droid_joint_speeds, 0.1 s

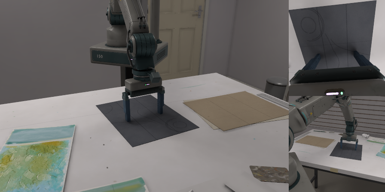R joints -25 61 11 70 -12 47 -10, 616 346 14, 4 5 -100, 75 -66 0, 110. Torso joints 585. Camera 1333 607 390, -87 -32 -38, -35 94 1

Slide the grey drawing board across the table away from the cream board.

[0.09, -0.32, -0.03, 0.70, 0.02, -0.40, 0.08, 0.00, -0.001]
